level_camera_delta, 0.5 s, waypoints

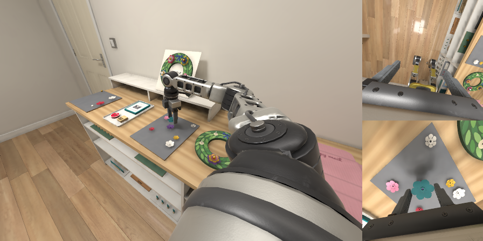R -46 373 553, 0 100 0, 48 0 -88, 57. L -349 52 20, 0 100 0, 56 0 83, 110. Base. Head -56 35. Camera 447, 0 57 82, 100 0 0

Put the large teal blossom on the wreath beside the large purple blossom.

R500500500500500500497 L499500500 B431500500 E501500
